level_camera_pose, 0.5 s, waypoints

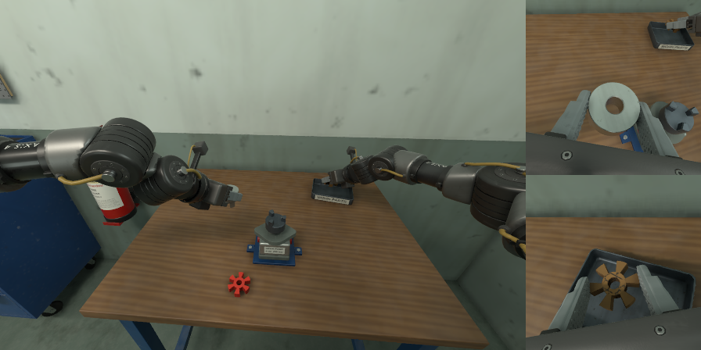R 279 448 703, -20 64 74, 97 0 26, 56. L -93 326 443, 39 63 67, 87 0 -50, 55. Base. Camera 517, 0 52 85, 100 0 0
R570612426480564574597500526056 L477582361539563567587500450055 B500500500

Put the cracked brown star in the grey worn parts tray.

R571622426480564574597500526054 L477581361539562568587500450045
